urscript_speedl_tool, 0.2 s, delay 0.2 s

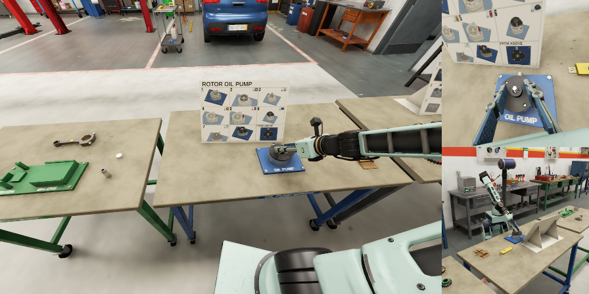R 272 510 455, -29 74 61, 92 2 40, 42. Base. Head 12 48. Camera 601, 0 74 67, 100 0 0

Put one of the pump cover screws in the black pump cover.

speedl(in_tool([0.075, -0.014, -0.059, -0.01, -0.01, -0.01]), a=5)
rq_move(178)
set_base([0.000, 0.000, 0.00])
set_head([0.00, 0.00])
